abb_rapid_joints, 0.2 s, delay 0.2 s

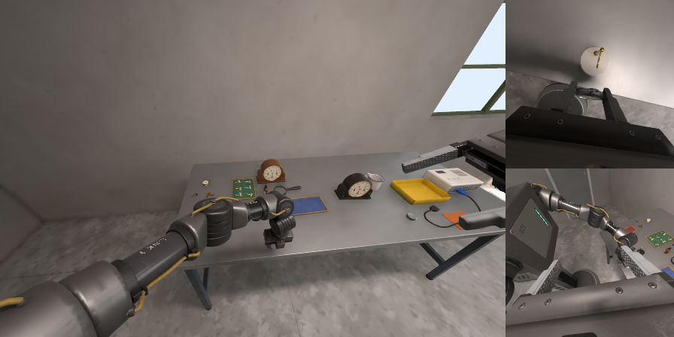R joints 85 70 -35 125 -66 53 -89, 362 -248 608, -3 86 -52, 100 3 -1, 110. L joints 65 -12 -90 45 -73 -29 -22, 549 -38 68, 15 4 -99, 25 -97 -1, 47. Torso joints 898. Base. Camera 137 11 789, 80 10 -60, 13 -99 0
T_ROB_R: MoveAbsJ [85.0,69.8,-34.7,124.7,-65.6,53.0,-88.8], vmax, fine, tool0;
T_ROB_R: g_MoveTo 110.0;
T_ROB_L: MoveAbsJ [65.1,-12.1,-90.2,45.2,-72.5,-29.1,-22.0], vmax, fine, tool0;
T_ROB_L: g_MoveTo 46.8;
Set_torso [897.7];
Set_base [0.0,0.0,0.0];

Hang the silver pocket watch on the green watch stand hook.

T_ROB_R: MoveAbsJ [85.2,69.5,-34.6,124.9,-65.5,52.8,-88.3], vmax, fine, tool0;
T_ROB_L: MoveAbsJ [64.3,-7.3,-89.8,55.0,-74.7,-33.1,-16.1], vmax, fine, tool0;
T_ROB_L: g_MoveTo 39.9;
